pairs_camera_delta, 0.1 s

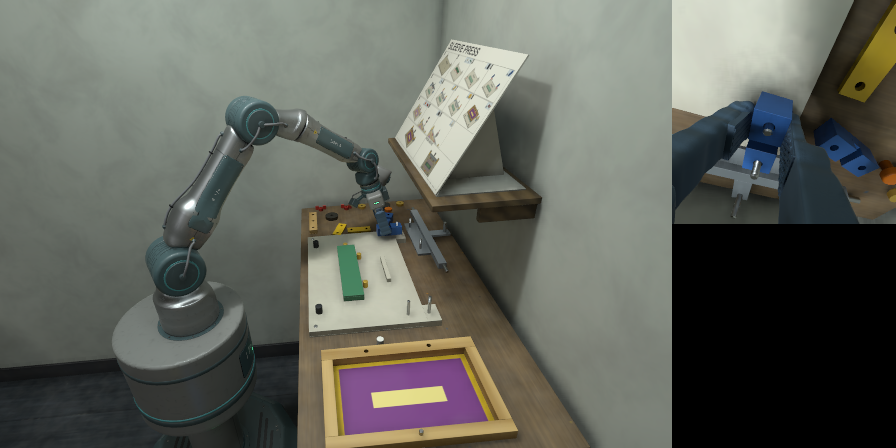R 160 9 1323, 32 82 47, -8 -48 88, 29. Base. Camera 1491, -6 -88 -48

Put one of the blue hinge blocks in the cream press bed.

position x=+0 y=+5 z=+3 rotation rx=+0.0 ry=+0.1 rz=-0.1 grip=-10 | base forward=+0 left=+0 turn_left=+0.0
